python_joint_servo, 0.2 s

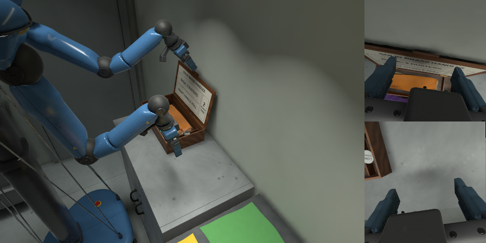R joints 16 7 120 3 -115 -12, 470 -318 196, 21 -1 -98, -4 -100 0, 94. L joints -24 48 79 -12 -94 16, 729 -18 371, 56 -3 -83, -5 -100 0, 94. Torso joints 844. Base. Camera 174 -903 880, 38 66 -65, 86 -50 0
right.servo_j([0.285, 0.122, 2.093, 0.053, -2.009, -0.214])
right.gripper.move(0.094)
left.servo_j([-0.411, 0.839, 1.379, -0.203, -1.647, 0.286])
left.gripper.move(0.094)
torso.move(0.844)
base.move(0.000, 0.000, 0.000)

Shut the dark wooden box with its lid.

right.servo_j([0.285, 0.123, 2.091, 0.052, -2.008, -0.214])
left.servo_j([-0.410, 0.838, 1.368, -0.202, -1.635, 0.288])
